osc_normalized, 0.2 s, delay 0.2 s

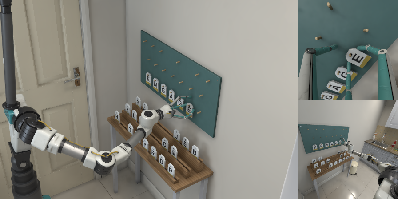R 947 -302 354, 100 4 -1, -1 0 -100, 71, tips 0 -46 200, 34 22 199, -34 22 199. Base. Camera -220 -1792 1536, 44 73 -52, 86 -51 1

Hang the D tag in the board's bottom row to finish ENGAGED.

[0.000, 0.000, 0.000, 0.000, 0.000, 0.000, 0.07, 0.000, 0.000, 0.000, 0.015, -0.009, 0.003, -0.016, -0.007, 0.000, 0.000, 0.000, 0.000]
